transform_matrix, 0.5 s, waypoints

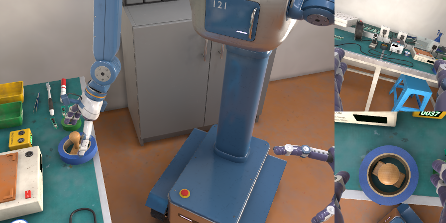R 563 -302 63, 37 -32 -87, -61 -79 3, 123, tips 0 -71 146, 12 69 146, -12 69 147. L 575 307 228, 73 -68 -6, -66 -72 23, 126, tips 0 75 145, 12 -74 147, -12 -74 147. Camera 1066 280 759, -67 -37 -64, -48 88 0
right matrix: 0.702 -0.610 0.369 0.563 -0.519 -0.792 -0.321 -0.302 0.488 0.034 -0.872 0.063; gripper: 0.123; thumb: 0.000 -0.071 0.146; index: 0.012 0.069 0.146; middle: -0.012 0.069 0.147
left matrix: 0.198 -0.656 0.729 0.575 0.133 -0.719 -0.683 0.307 0.971 0.232 -0.055 0.228; gripper: 0.126; thumb: 0.000 0.075 0.145; index: 0.012 -0.074 0.147; middle: -0.012 -0.074 0.147

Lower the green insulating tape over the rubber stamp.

right matrix: 0.854 -0.410 0.320 0.549 -0.254 -0.866 -0.431 -0.328 0.454 0.287 -0.844 0.112; thumb: 0.000 -0.070 0.146; index: 0.012 0.068 0.147
left matrix: 0.199 -0.654 0.730 0.575 0.133 -0.720 -0.681 0.307 0.971 0.232 -0.057 0.228
